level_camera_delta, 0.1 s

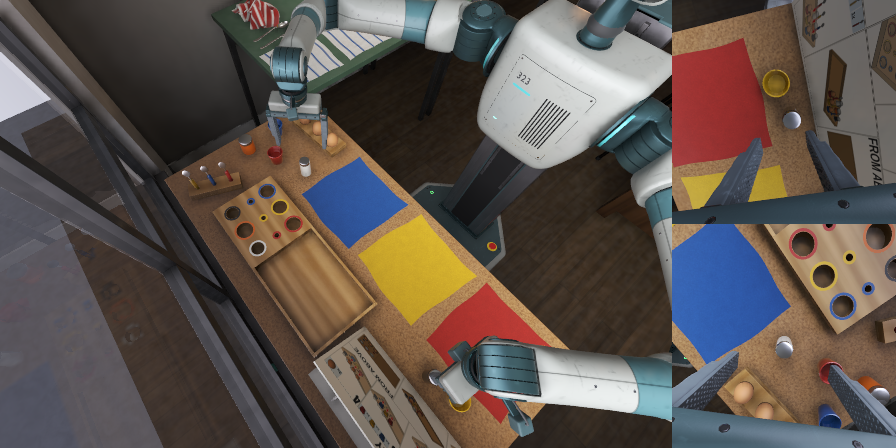R -108 732 616, 0 100 0, -99 0 10, 128. L 242 746 1, 0 100 1, -83 0 -56, 62. Base. Camera 892, 0 91 42, 100 1 0

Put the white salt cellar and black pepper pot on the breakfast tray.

R500500500 L499515480499492500500
